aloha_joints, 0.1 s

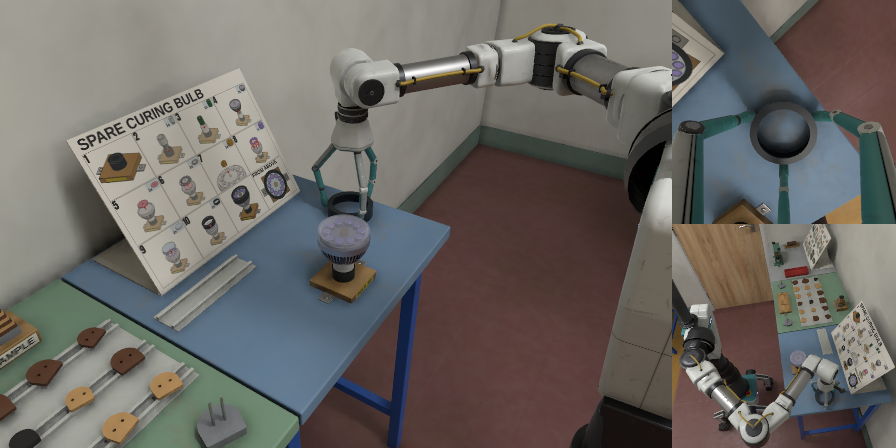R joints 89 55 -90 104 85 -86 -151, 604 -296 21, 0 0 -100, -93 -36 0, 96, tips 0 -55 199, 46 27 200, -47 27 199. Torso joints 283. Base. Camera 100 528 644, 45 -69 -57, -83 -55 0
[1.557, 0.954, -1.574, 1.815, 1.481, -1.498, -2.643, 0.55, 0.000, -0.055, 0.199, 0.046, 0.027, 0.200, -0.047, 0.027, 0.199, 0.283, 0.000, 0.000, 0.000]

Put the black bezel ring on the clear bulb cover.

[1.588, 0.957, -1.554, 1.826, 1.510, -1.538, -2.646, 0.46, 0.000, -0.050, 0.200, 0.041, 0.023, 0.200, -0.041, 0.023, 0.200, 0.283, 0.000, 0.000, 0.000]
